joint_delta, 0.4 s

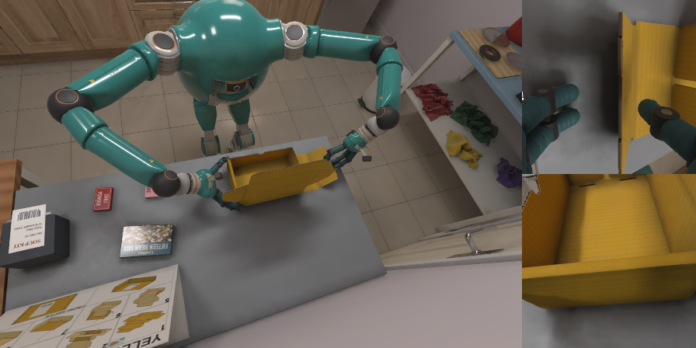R joints 112 80 -87 99 -29 49 -158, 531 -111 43, -3 81 -59, 99 -4 -9, 126, tips 0 -89 137, 12 83 141, -12 82 142. L joints 104 92 -71 100 -55 66 -68, 539 257 41, 11 -52 -85, -10 -85 51, 51, tips 0 34 146, 12 -34 146, -12 -33 146. Torso joints 349. Base. Camera 810 -226 798, -35 26 -90, 31 94 15

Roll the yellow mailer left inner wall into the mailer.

R500499500499500500500500t500502501i500501500m500499500 L422492536478658446377501t500500500i500500501m500500500 B500500500
